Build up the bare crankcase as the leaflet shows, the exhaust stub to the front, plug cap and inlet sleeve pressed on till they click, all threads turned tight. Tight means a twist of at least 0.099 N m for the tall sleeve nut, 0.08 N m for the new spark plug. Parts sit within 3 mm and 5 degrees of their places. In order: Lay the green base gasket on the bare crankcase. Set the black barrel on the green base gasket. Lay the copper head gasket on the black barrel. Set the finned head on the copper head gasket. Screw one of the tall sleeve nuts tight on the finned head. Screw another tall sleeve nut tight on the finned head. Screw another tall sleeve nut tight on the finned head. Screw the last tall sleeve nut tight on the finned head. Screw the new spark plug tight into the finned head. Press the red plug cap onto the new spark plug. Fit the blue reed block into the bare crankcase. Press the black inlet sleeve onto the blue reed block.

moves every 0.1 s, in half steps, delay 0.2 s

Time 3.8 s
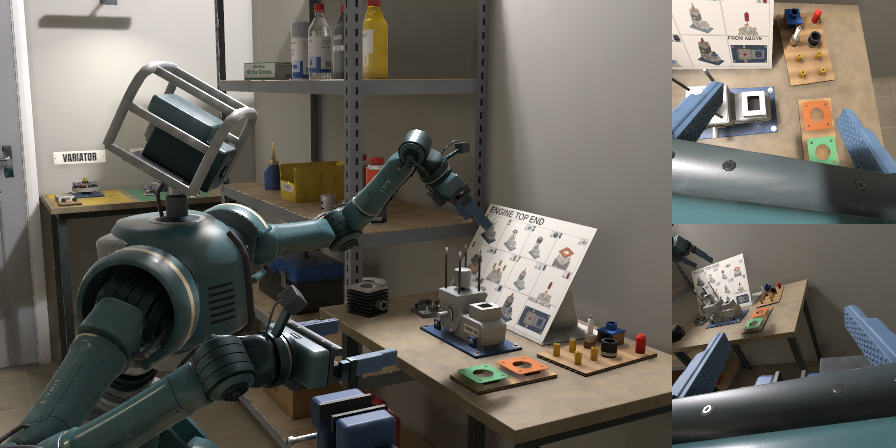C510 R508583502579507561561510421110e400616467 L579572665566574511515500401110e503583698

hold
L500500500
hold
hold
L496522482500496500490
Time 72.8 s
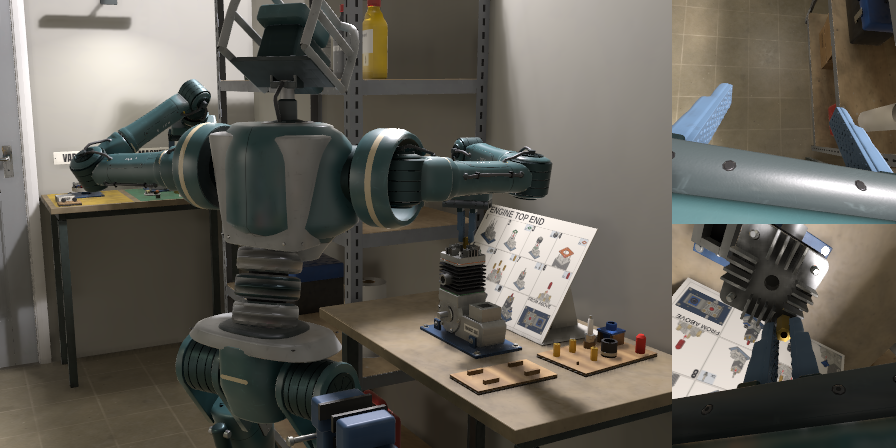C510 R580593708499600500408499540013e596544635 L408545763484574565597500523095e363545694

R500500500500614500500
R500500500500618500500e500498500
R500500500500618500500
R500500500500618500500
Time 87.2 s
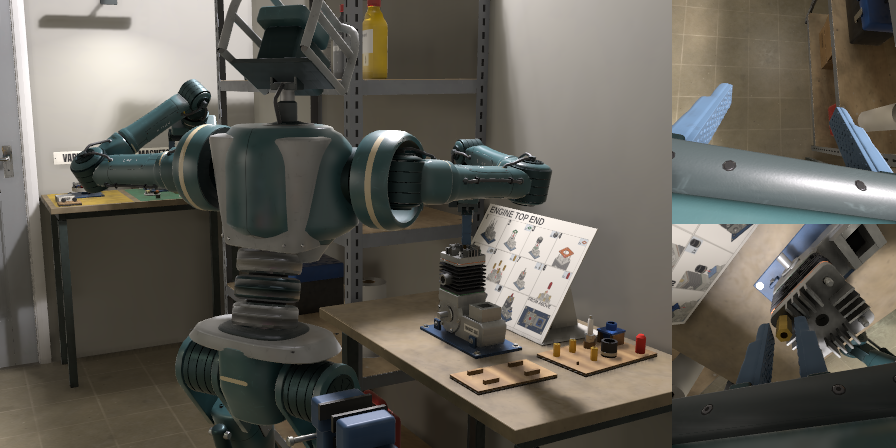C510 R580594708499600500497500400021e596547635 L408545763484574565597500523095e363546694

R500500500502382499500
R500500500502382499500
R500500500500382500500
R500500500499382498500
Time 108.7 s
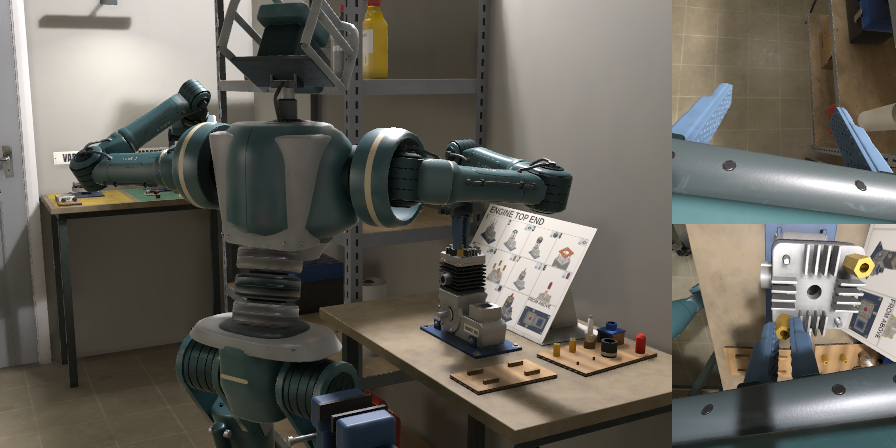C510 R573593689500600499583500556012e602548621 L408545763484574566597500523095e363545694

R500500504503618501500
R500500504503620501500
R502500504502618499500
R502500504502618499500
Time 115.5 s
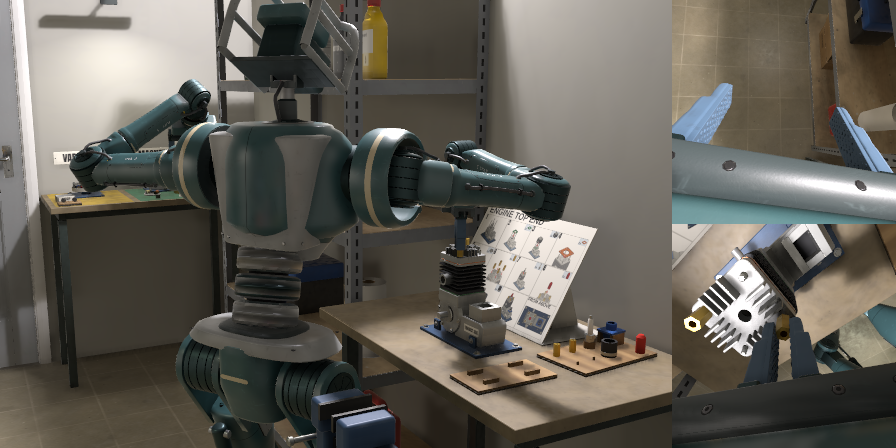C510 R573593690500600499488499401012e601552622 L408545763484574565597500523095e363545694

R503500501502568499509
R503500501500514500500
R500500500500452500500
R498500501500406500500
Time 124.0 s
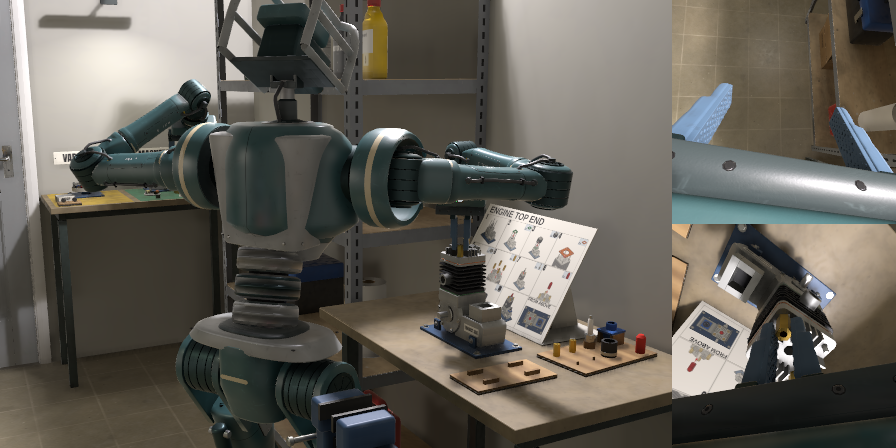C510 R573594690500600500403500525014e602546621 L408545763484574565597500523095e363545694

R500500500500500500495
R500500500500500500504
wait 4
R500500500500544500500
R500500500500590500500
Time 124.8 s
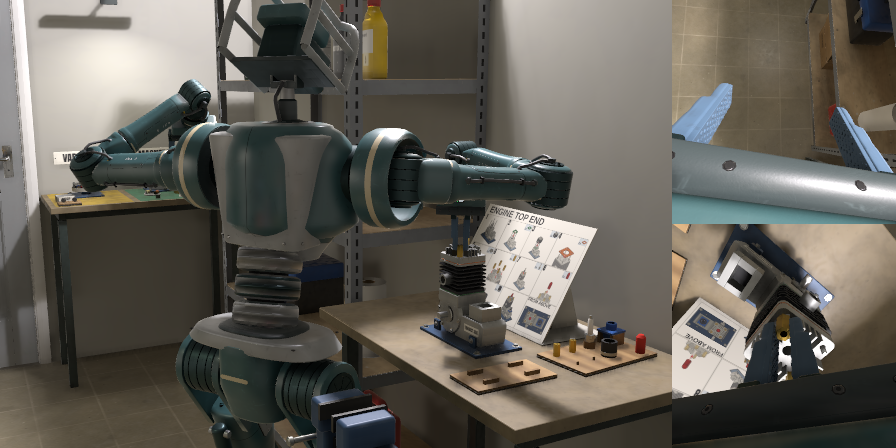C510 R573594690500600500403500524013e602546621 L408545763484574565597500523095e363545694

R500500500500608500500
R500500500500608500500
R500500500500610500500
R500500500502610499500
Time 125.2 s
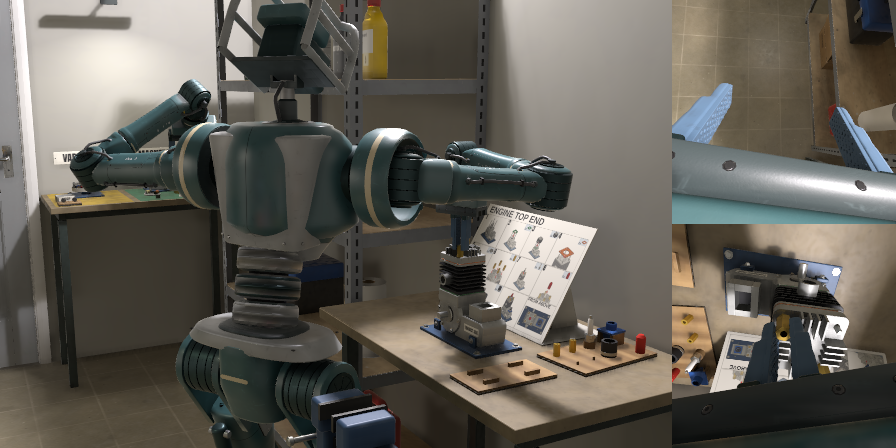C510 R573594690500600500443500582013e602547621 L408545763484574565597500523095e363545694

R498500501502608499500
R498500501503608501500
R498500501503608501500e500498500
R499500503503610501500
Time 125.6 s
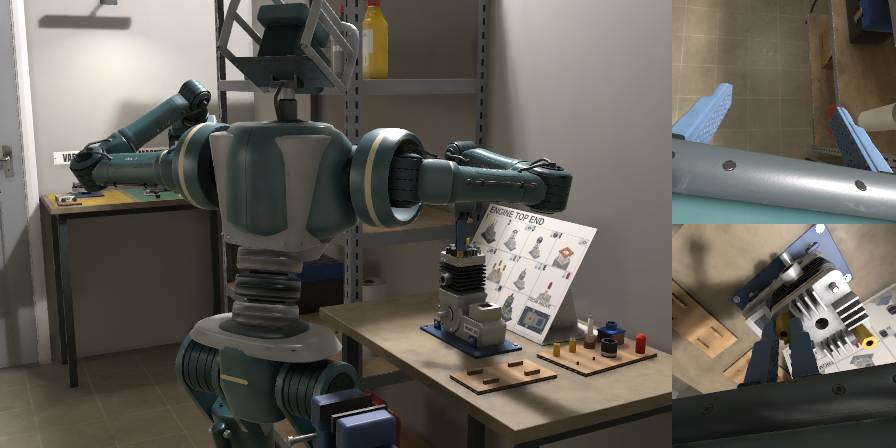C510 R573594690501600500509500600013e602548621 L408545763484574565597500523095e363545694

R499500503501610502500
R499500503503610501500
R499500503502608499500
R499500503502608499500
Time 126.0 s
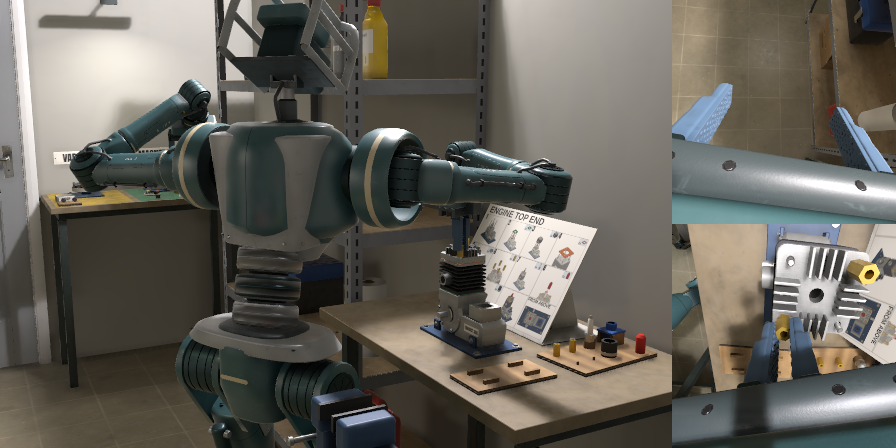C510 R573594690500600499579500562012e602548621 L408545763484574565597500523095e363545694

R499500503502610499500
R500500504503610501500
R502500504503610501500
R502500504502604499500
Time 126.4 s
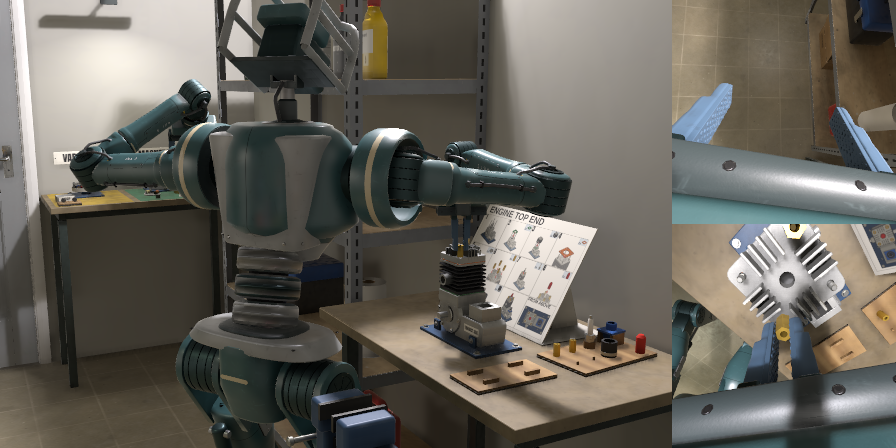C510 R573594690500600499599500486012e602550622 L408545763484574565597500523095e363545694

R502502504502580499500
R500500500500472500500
hold
R500500500
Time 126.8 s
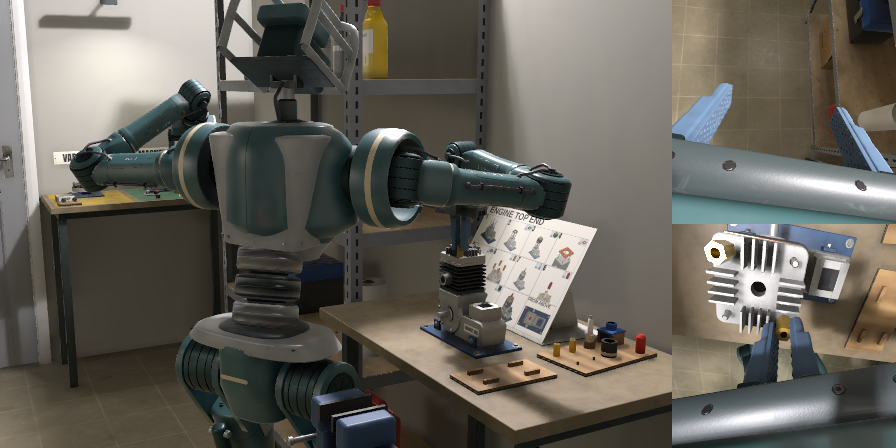C510 R573594690500600499582500443013e602551622 L408545763484574565597500523095e363545694

hold
hold
R500500500500506500500
R500500500500514500500
R500500500500512500500
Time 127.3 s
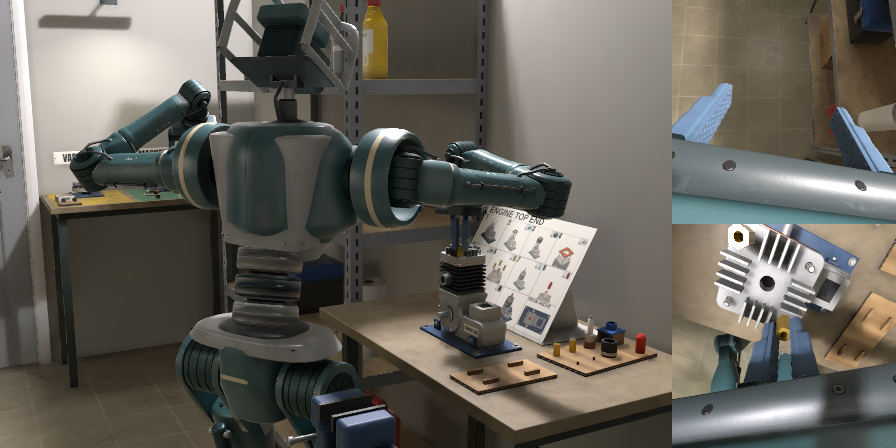C510 R573594690500600499588500452012e602551621 L408545763484574565597500523095e363545694

hold
hold
R500500500500502500512
hold
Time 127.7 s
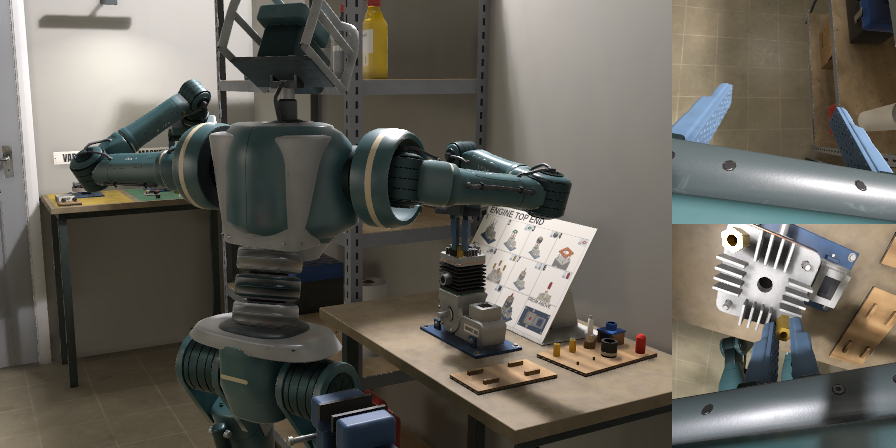C510 R573594690500600499585500447012e602551621 L408545763484574565597500523095e363545694

hold
hold
R502498499
R506484495500494500500
R518470487500486500500
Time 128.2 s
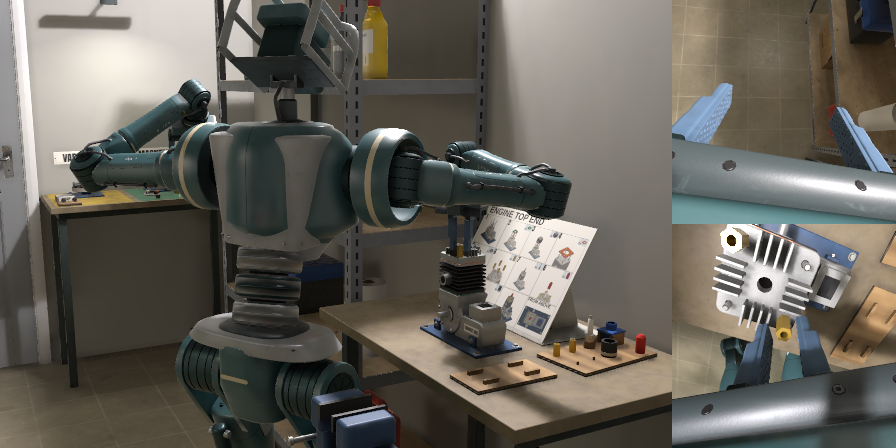C510 R573594690500600499584500446024e602551621 L408545763484574565597500523095e363545694

R545480465500466500500
R573500444500446500508
R583524437500434500500
R584542441500432500500
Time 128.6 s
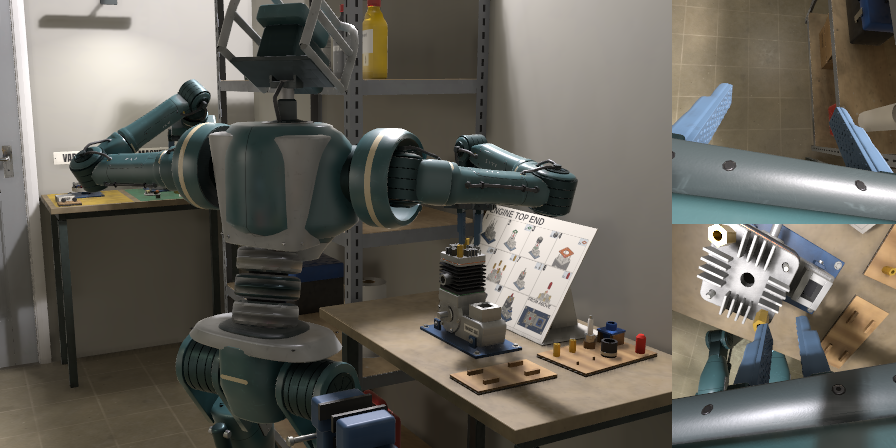C510 R582590683500600500595500468028e604549612 L408545763484574565597500523095e363545694

R581558447500430500500
R575568450500430500500
R572574451500430500500
R572576451500430500500
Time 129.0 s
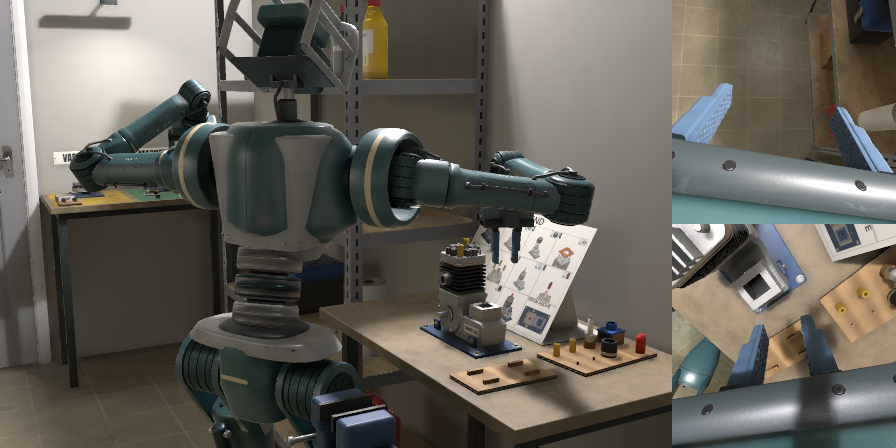C510 R597600672499600500599501512033e605550599 L408545763484574565597500523095e363545694

R568580453499428498500
R565582455499430498500
R555582462500434500500
R543580470502440499500
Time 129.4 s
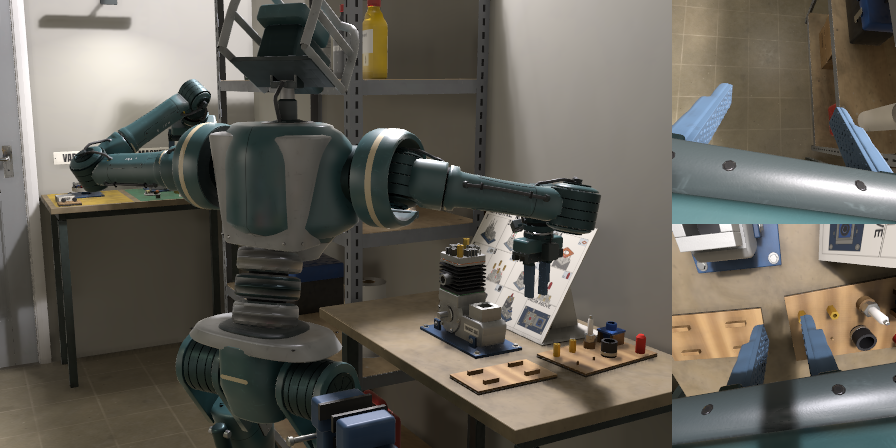C510 R612617662500600499580501559033e605552589 L408545763484574565597500523095e363545694

R528564480502454499500
R516544488500468500500
R507520496500484500500
R502506499
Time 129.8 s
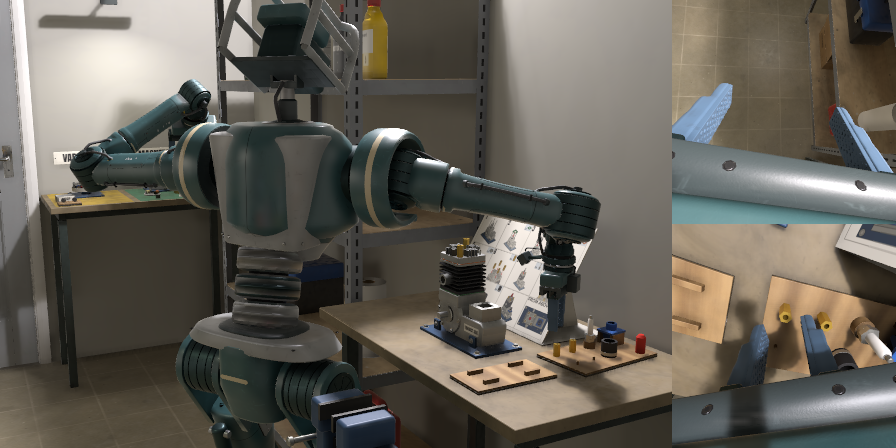C510 R621632656500600500552500585033e604556586 L408545763484574565597500523095e363545694

hold
hold
R501516502
R501534502500502500491
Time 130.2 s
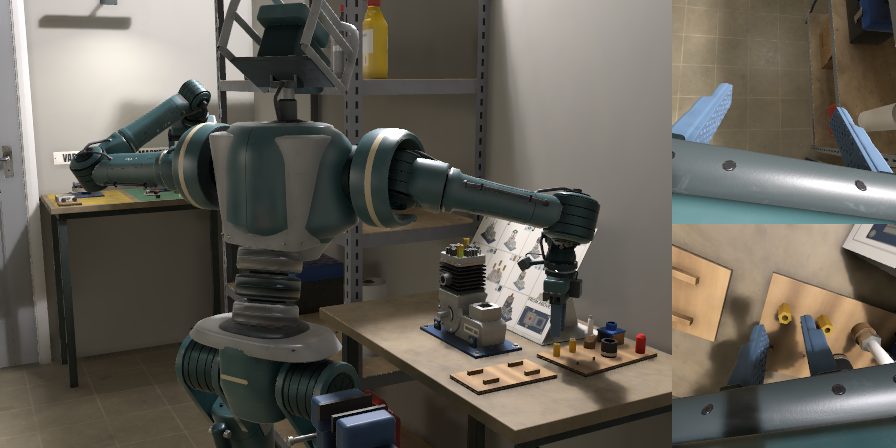C510 R621634656500600500548500588033e603556586 L408545763484574565597500523095e363545694

R500542500
R502536499e500504509
R500520500e501500506
R501506502
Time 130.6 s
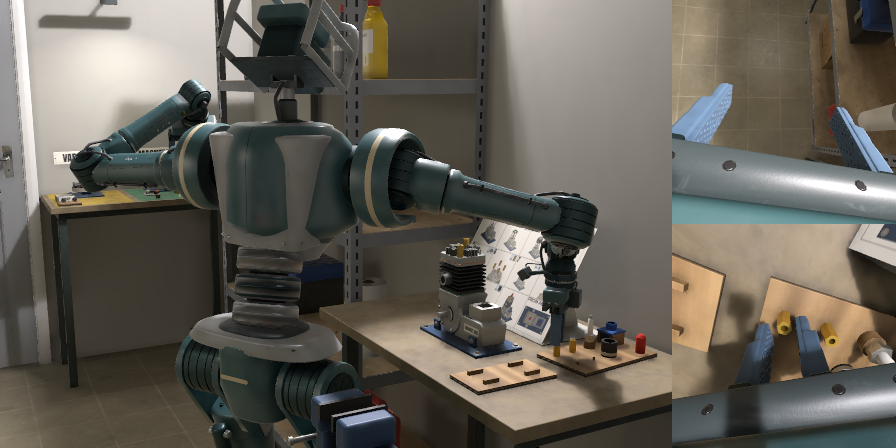C510 R622640656499600500549500587024e603559588 L408545763484574565597500523095e363545694

hold
R500500500500502500485
hold
hold
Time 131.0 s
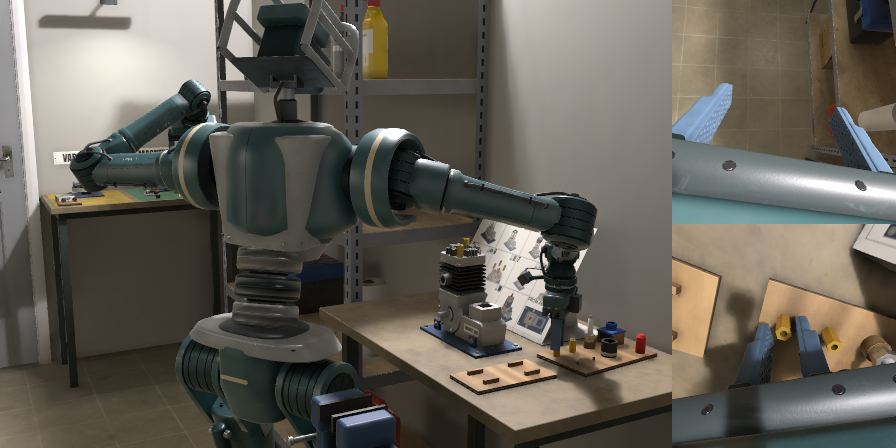C510 R622642656500600500549500587024e603559589 L408545763484574565597500523095e363545694

hold
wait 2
R498476501500494500500
R498450501500484500500
R495422504500464500500
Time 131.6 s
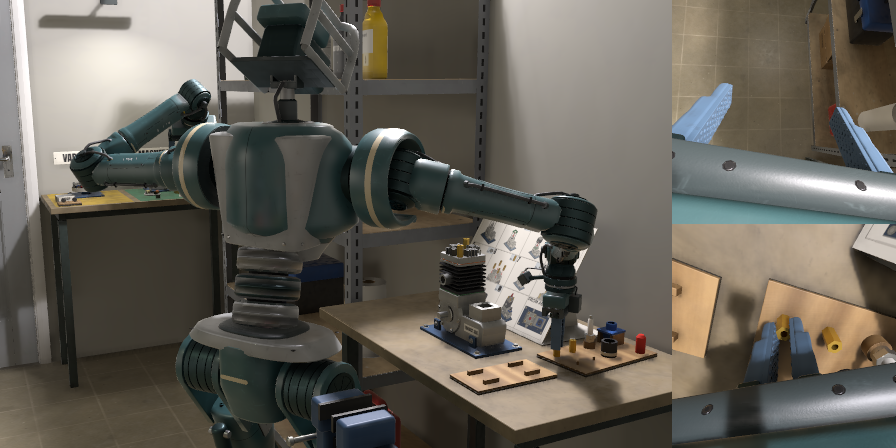C510 R622642656500600500550500587012e603559589 L408545763484574565597500523095e363545694

R489402510500442500500
R481392520500430500500
R474392528500428500500
R464398540498426501500
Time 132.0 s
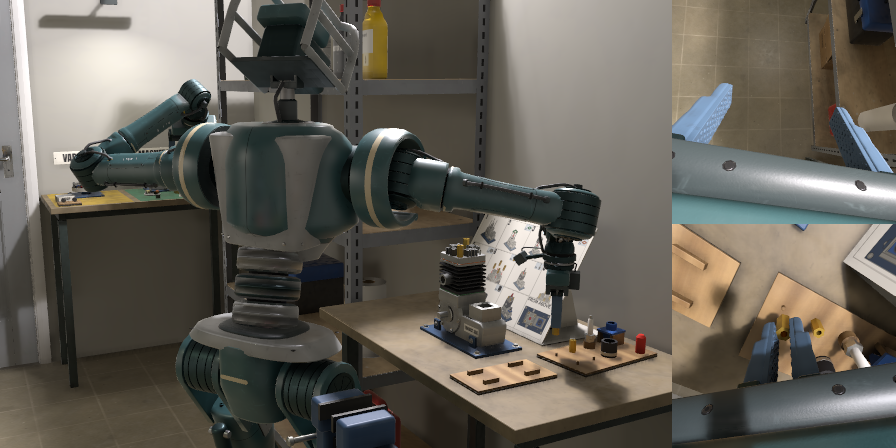C510 R620627657500600500526500597012e604554586 L408545763484574565597500523095e363545694

R456404551497424499500
R448416561500424500500
R440426568500426500500
R434440575500426500500e502480577
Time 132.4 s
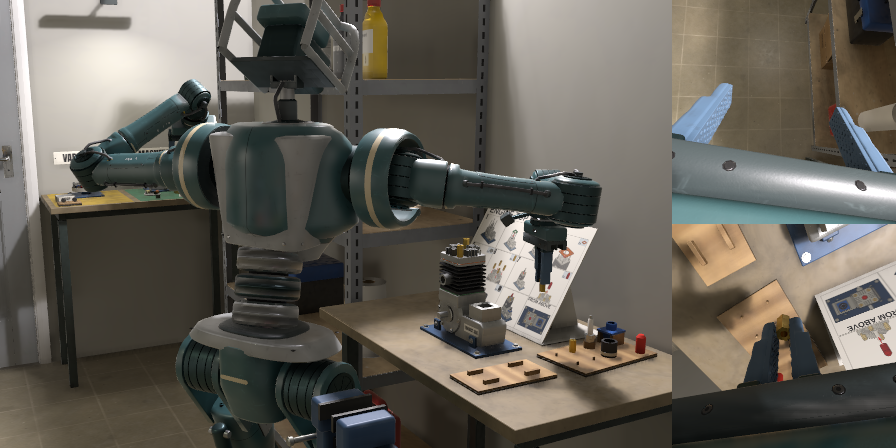C510 R612602667500600500464500593012e606548594 L408545763484574565597500523095e363545694

R431450578500426500500e497484584
R431464581500428500500e490490589
R430476579500432500500
R441492565500442500500
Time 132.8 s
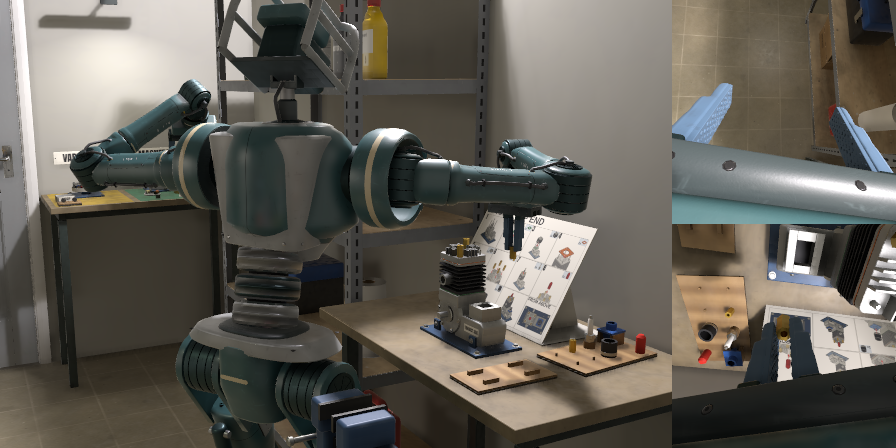C510 R599591681500600500425500566012e605546606 L408545763484574565597500523095e363545694

R457504548500456500500
R479506526501478502500
hold
R500500500500500500500
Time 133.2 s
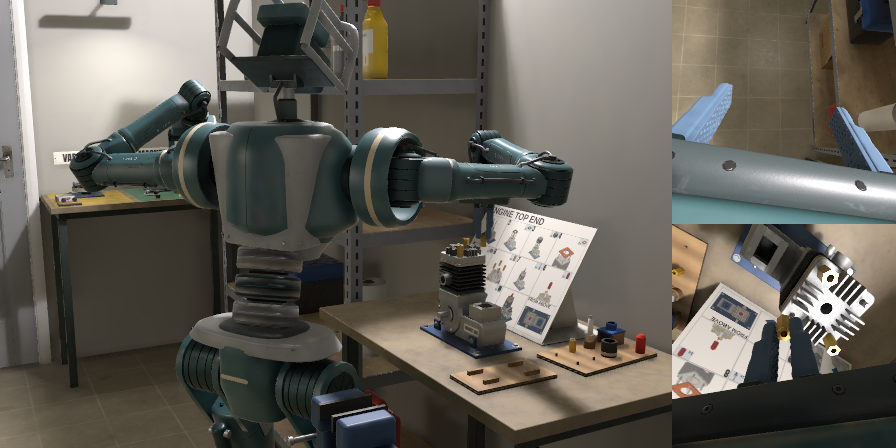C510 R586588695500600499404500528012e602545622 L408545763484574565597500523095e363545694

hold
hold
R500504500
R499508498502500499500
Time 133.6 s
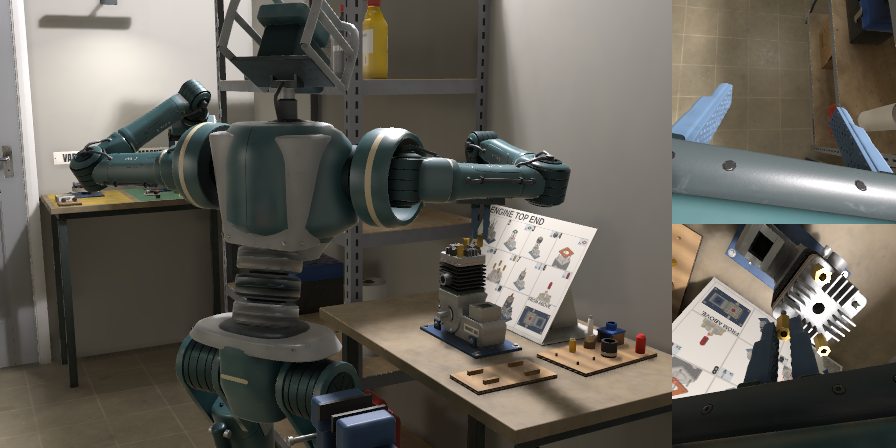C510 R585589696499600499403499525012e602545623 L408545763484574565597500523095e363545694

R499510498
R502510499
R502510499
R500510500
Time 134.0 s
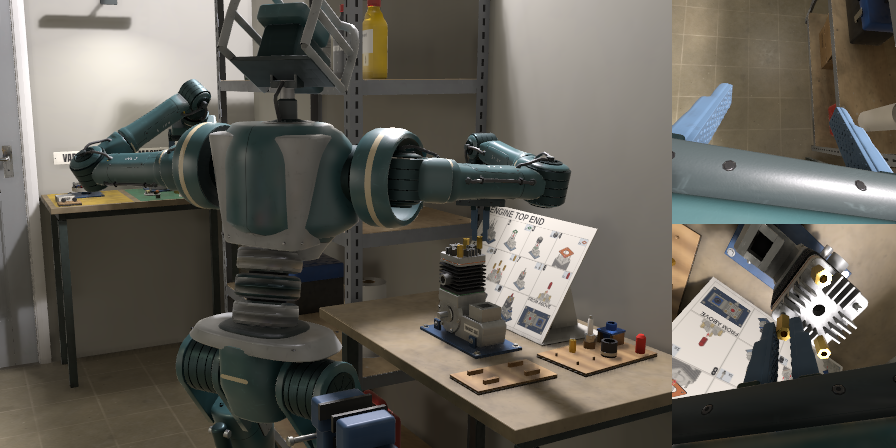C510 R585590696500600500403500525012e602546623 L408545763484574565597500523095e363545694

R500508500
R500508500
R500510500
R500510500
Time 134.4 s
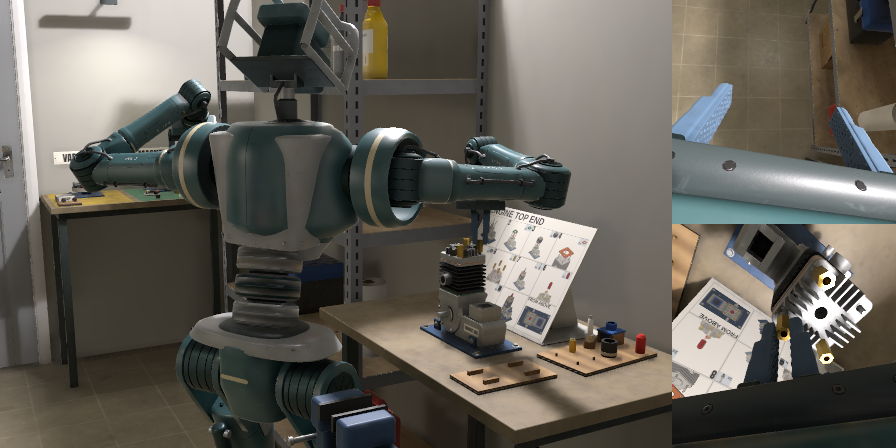C510 R585592696500600500403500526012e602547623 L408545763484574565597500523095e363545694

R500500500
hold
hold
hold
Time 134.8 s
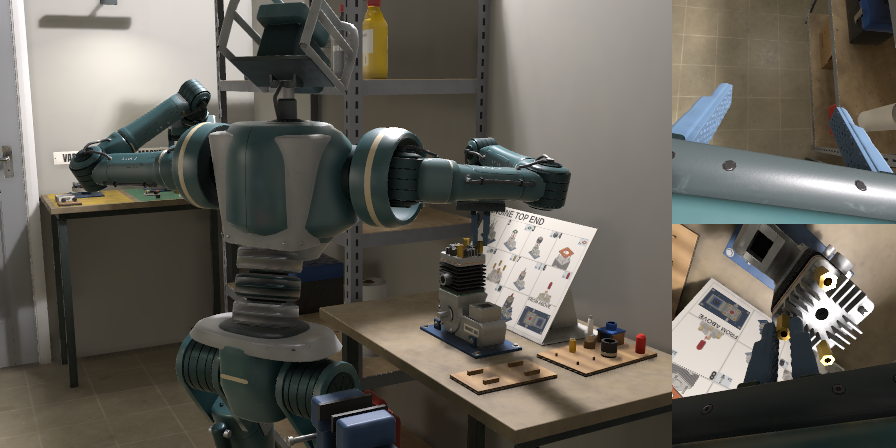C510 R586592696500600500403500526012e602547623 L408545763484574565597500523095e363545694

hold
hold
R498500501500546500500
R498500501500592500500
R498500501500612500500
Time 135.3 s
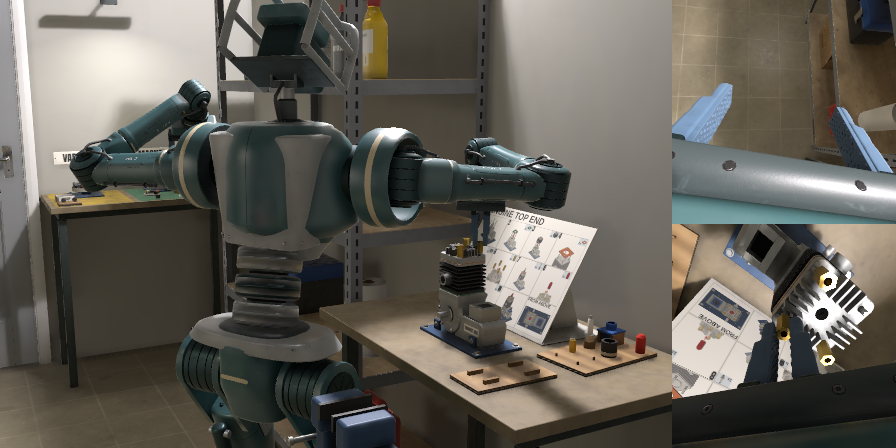C510 R586592696500600500404500529012e602547623 L408545763484574565597500523095e363545694

R498500501500612500500
R500500500501612502500
R500500500501612502500
R500500500500612500500
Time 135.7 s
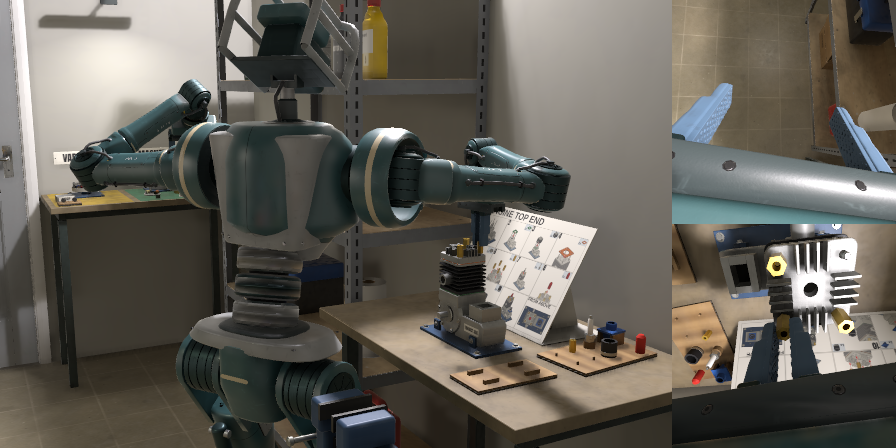C510 R586592696500600500455500589012e601548623 L408545763484574565597500523095e363545694

R498500501500614500500
R498500501501612502500
R498500501501612502500
R500500500500612500500
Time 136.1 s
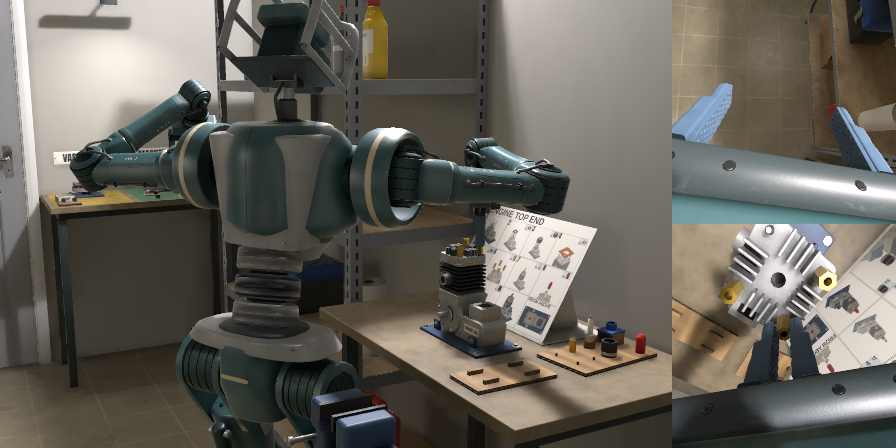C510 R586593696500600500536500593012e601549623 L408545763484574565597500523095e363545694

R500500500500612500500
R500500500502612499500
R498500501500614500500
R498500501500614500500
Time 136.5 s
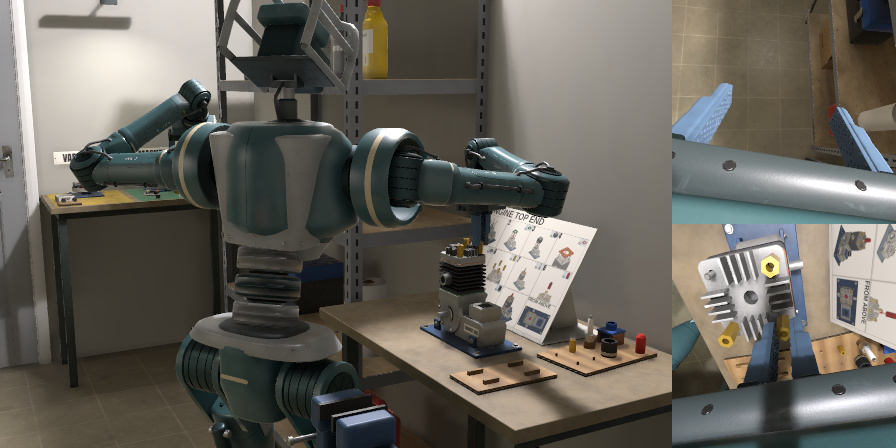C510 R586593696500600500593501537012e601550623 L408545763484574565597500523095e363545694

R498500501500612500500
R498500501500612500500
R498500501502614499500
R498500501502614499500
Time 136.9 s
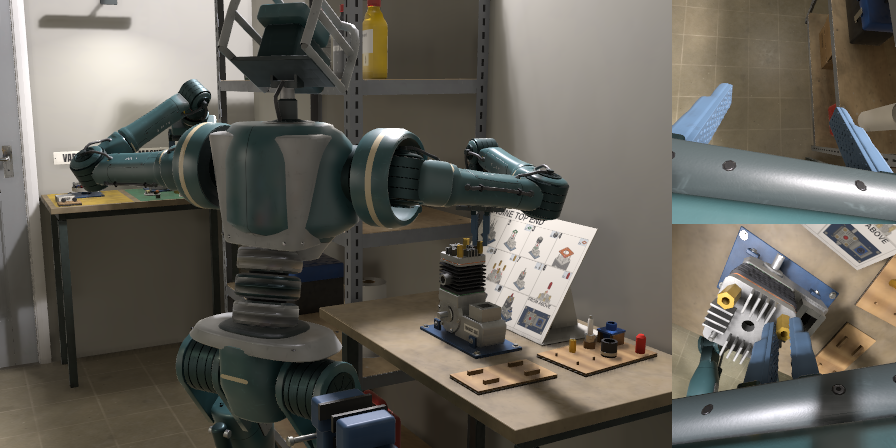C510 R586593696500600499590500456012e601552624 L408545763484574565597500523095e363545694

R498500501501612502500
R498500501501612502500e500500500
R498500501501612502500
R498500501500612500500
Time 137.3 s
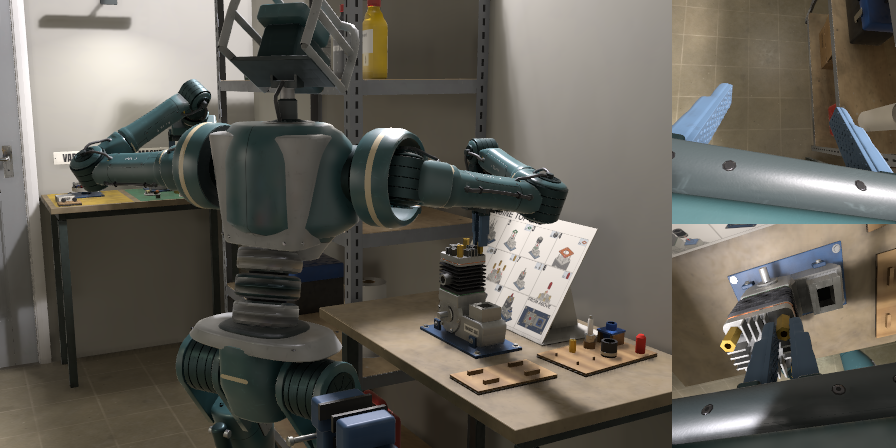C510 R586593696500600500518500402012e600553624 L408545763484574565597500523095e363545694

R498500501500612500500
R498500501503612501500
R498500501502606499510
R498500501500564500509
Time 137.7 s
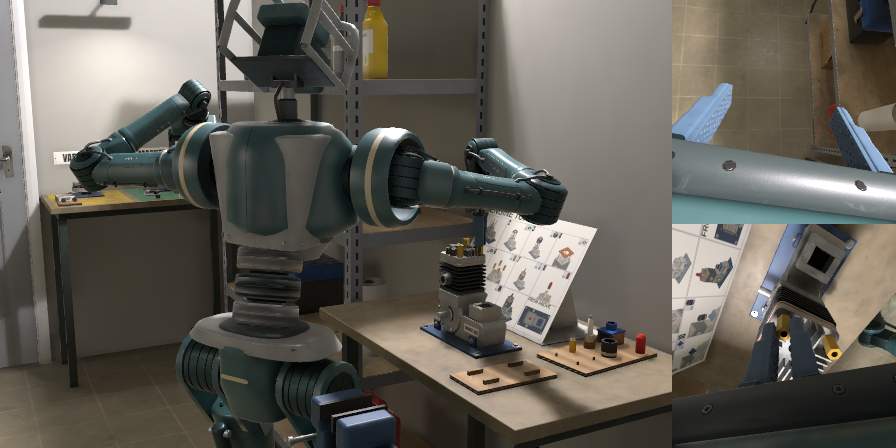C510 R586593696500600500448500414012e600554624 L408545763484574565597500523095e363545694

R500500500500514500500
R500502500500454500500
R500502500500406500500
R500500500500386500500
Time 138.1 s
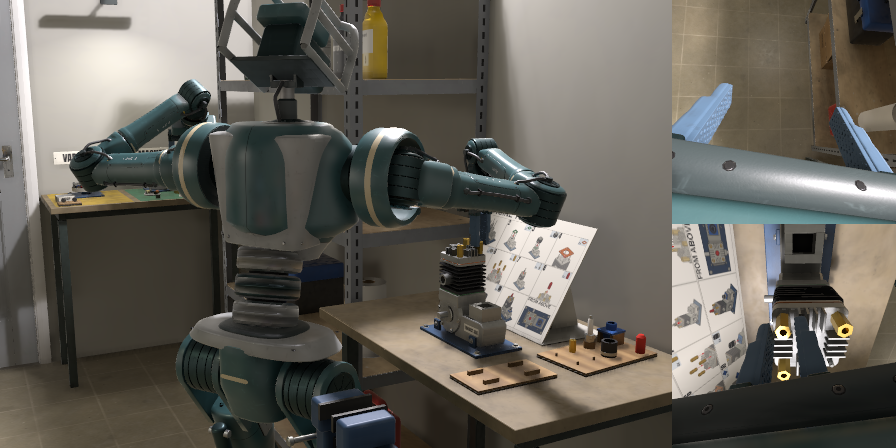C510 R585593696500600500429500430021e600555624 L408545763484574565597500523095e363545694

R502498499500382500500
R502500499500382500500
R500500500500382500500
R500500500499382498500
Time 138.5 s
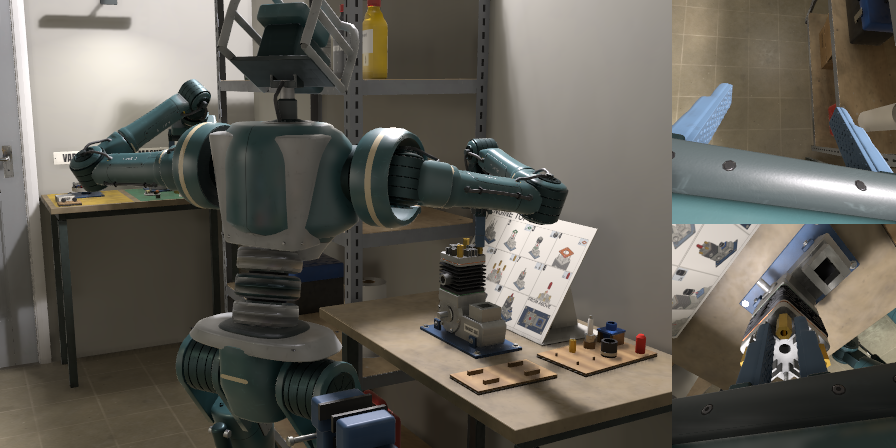C510 R585593696500600500496500400021e600554624 L408545763484574565597500523095e363545694

R500500500499382498500
R500500500500382500500
R500500500500382500500
R500500500500382500500
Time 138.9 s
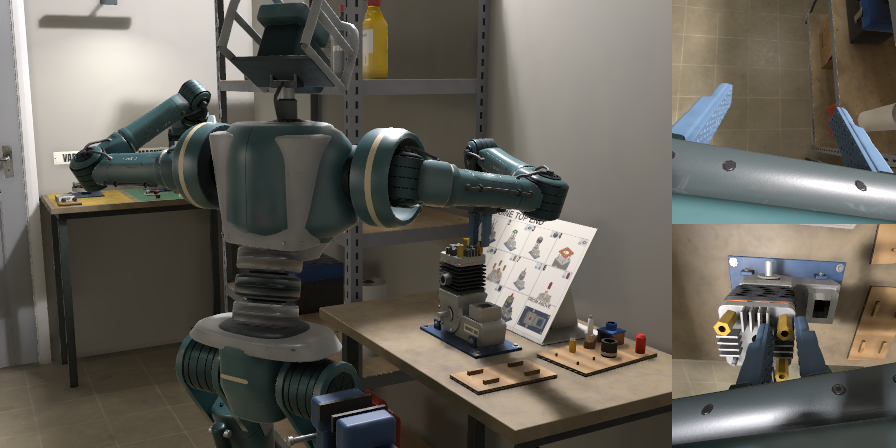C510 R585593696500600500573500432021e601552623 L408545763484574565597500523095e363545694

R500500500500382500500
R500500500500382500500
R500500500499384498500
R500500500499384498500
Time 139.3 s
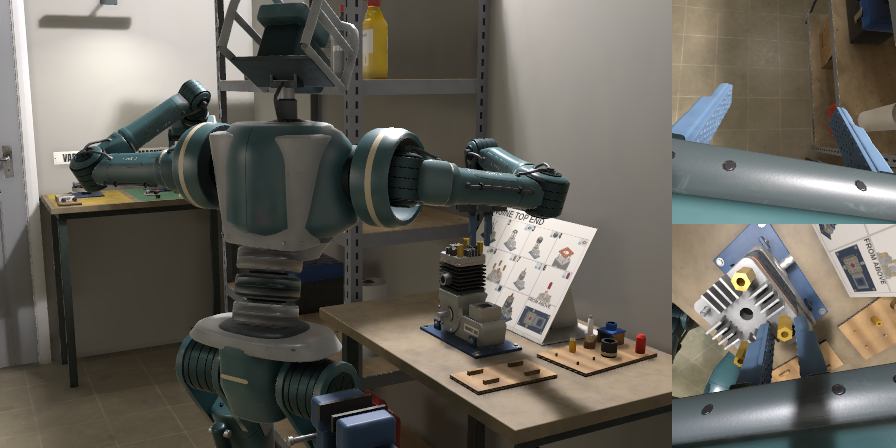C510 R585593696499600500599500513021e601551623 L408545763484574565597500523095e363545694

R500500500500382500500
R500500500500382500500
R500500500500382500500
R500500500500382500500
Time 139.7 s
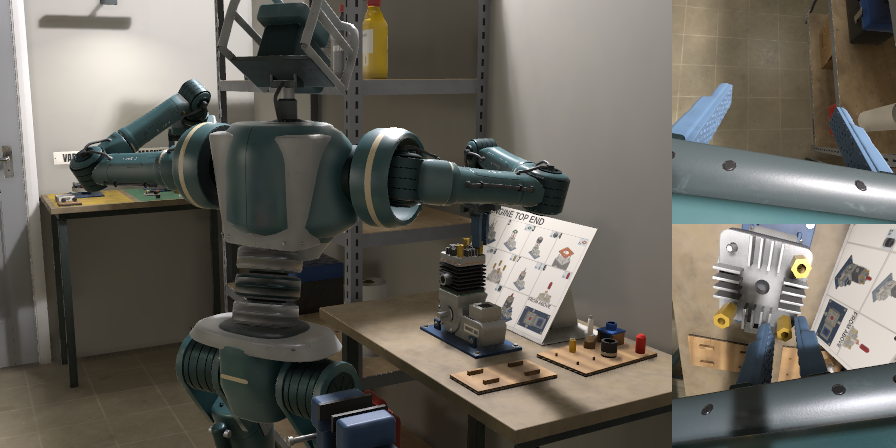C510 R585593696500600500555500584021e601550623 L408545763484574565597500523095e363545694

R500500500500382500500
R500500500499382498500
R500500500499382498500
R500500500498382501500
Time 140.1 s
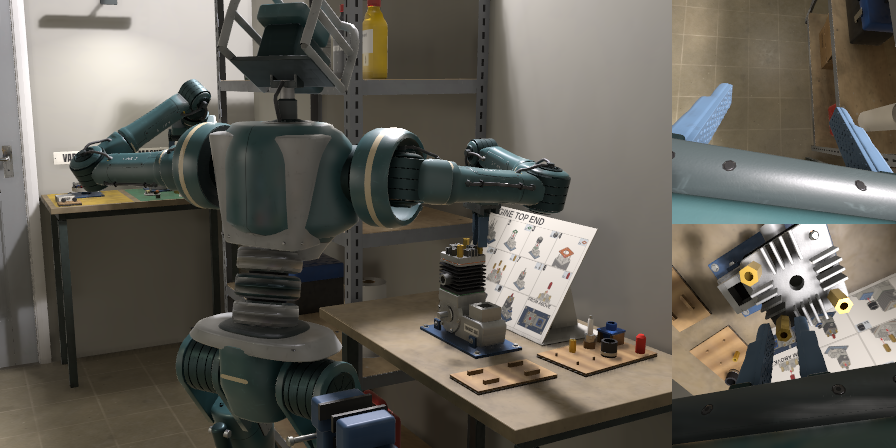C510 R585593696500600500471500596021e601549623 L408545763484574565597500523095e363545694

R500500500498392501487
R500500500500432500500
R500500500500474500500
hold
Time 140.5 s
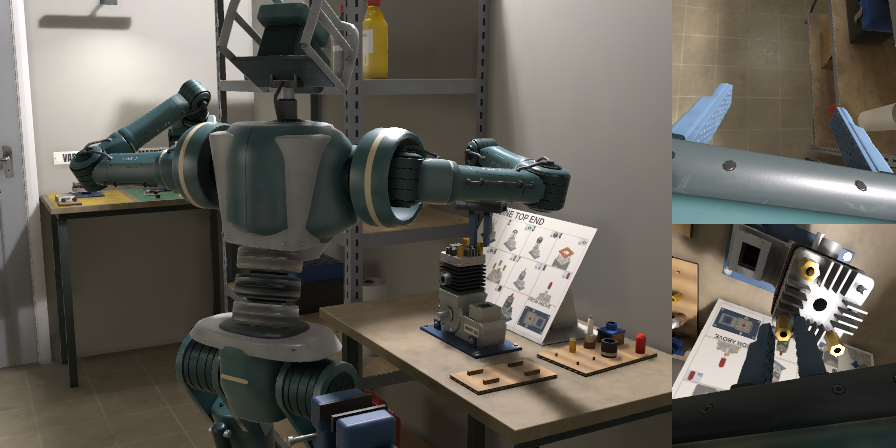C510 R585593696499600500411500546016e601548623 L408545763484574565597500523095e363545694

R498500501500508500500
R498500501500548500500
R498500501500592500500
R498500501500614500500
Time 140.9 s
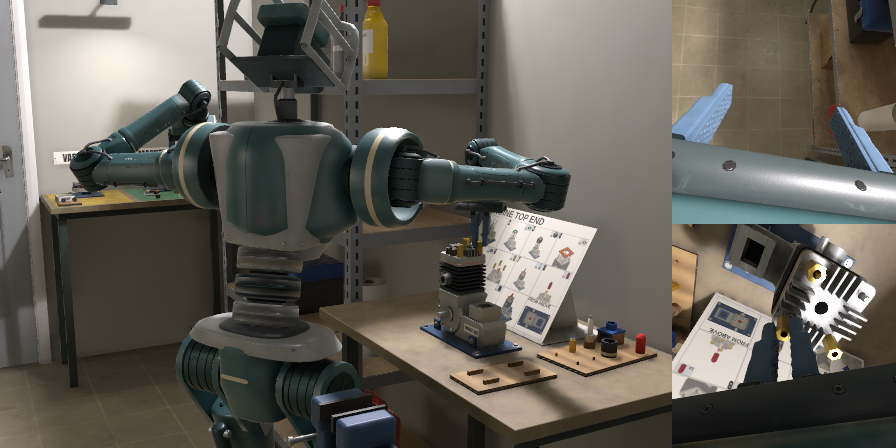C510 R586593696500600500416500554013e601548623 L408545763484574565597500523095e363545694

R500500500502618499500
R500500500502618499500
R498500501500618500500
R498500501501618502500e500500500
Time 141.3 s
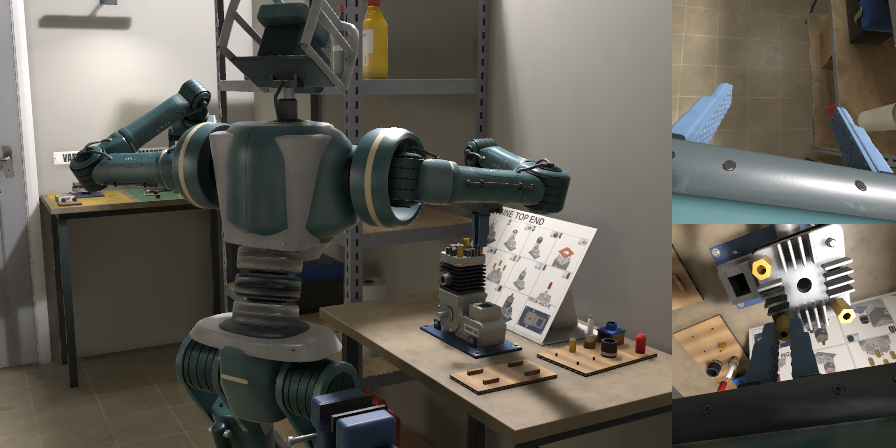C510 R586593696500600500475500597012e601549623 L408545763484574565597500523095e363545694

R498500501503618501500
R498500501500618500500
R500500500500618500500
R498500501502620499500
